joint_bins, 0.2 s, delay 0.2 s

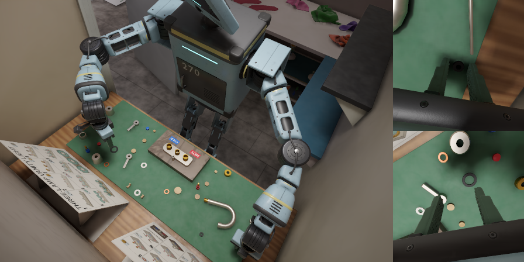R joints 90 34 -87 86 80 -86 66, 518 -192 142, 0 -1 -100, -24 -97 0, 50. L joints 80 51 -91 51 91 -67 0, 521 521 25, 0 0 -100, 0 100 0, 29. Torso joints 498. Base. Camera 805 412 1058, -51 -28 -81, -57 82 7

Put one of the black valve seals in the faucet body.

128 128 128 128 128 128 128 116 128 128 128 128 128 128 128 23 128 128 128 128
